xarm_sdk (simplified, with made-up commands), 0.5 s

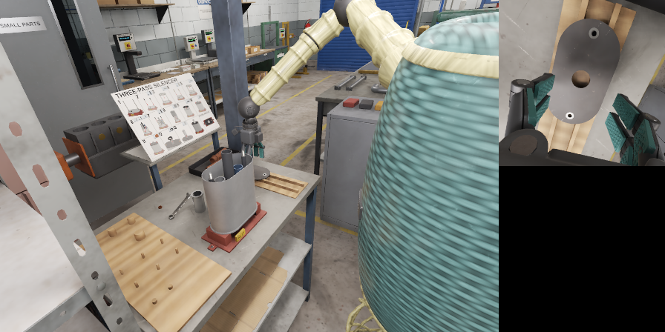R 604 -541 83, 0 0 -100, -27 -96 0, 85. Base. Camera 240 414 627, 32 -81 -49, -94 -33 -7
arm.set_servo_cartesian([604.0, -540.6, 82.6, 179.8, 0.0, -15.7])
arm.set_gripper_position(648)
base.move(0.0, 0.0, 0.0)

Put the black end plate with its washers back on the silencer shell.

arm.set_servo_cartesian([607.0, -533.9, 24.4, 180.0, 0.0, -15.7])
arm.set_gripper_position(850)
